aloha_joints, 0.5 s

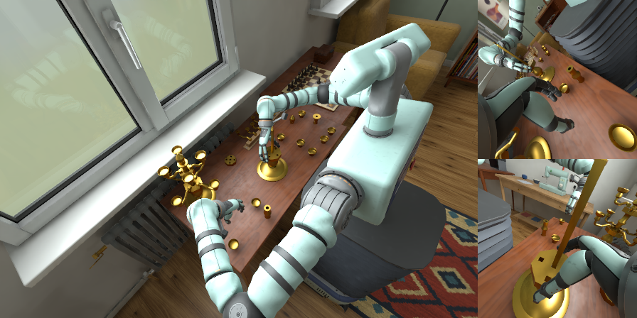R joints 64 34 -52 95 -106 91 134, 400 13 122, -47 -2 -88, -3 100 0, 81, tips 13 -11 103, 20 89 104, 5 89 105. L joints -2 85 2 120 138 -80 -47, 342 334 122, -1 0 -100, 1 100 0, 48, tips 12 -9 104, 20 -70 105, 6 -69 105. Torso joints 199. Base. Camera 37 536 909, 46 -41 -79, -76 -64 -11
[-0.037, 1.485, 0.042, 2.099, 2.407, -1.398, -0.822, 0.59, 0.012, -0.009, 0.104, 0.020, -0.070, 0.105, 0.006, -0.069, 0.105, 1.125, 0.586, -0.905, 1.658, -1.844, 1.581, 2.335, 1.00, 0.013, -0.011, 0.103, 0.020, 0.089, 0.104, 0.005, 0.089, 0.105, 0.199, 0.000, 0.000, 0.000]

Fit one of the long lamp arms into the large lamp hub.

[-0.038, 1.485, 0.043, 2.100, 2.407, -1.397, -0.822, 0.59, 0.012, -0.009, 0.104, 0.020, -0.069, 0.105, 0.006, -0.069, 0.105, 1.198, 0.593, -0.881, 1.619, -1.806, 1.632, 2.324, 1.00, 0.013, -0.010, 0.103, 0.020, 0.089, 0.104, 0.005, 0.089, 0.105, 0.199, 0.000, 0.000, 0.000]
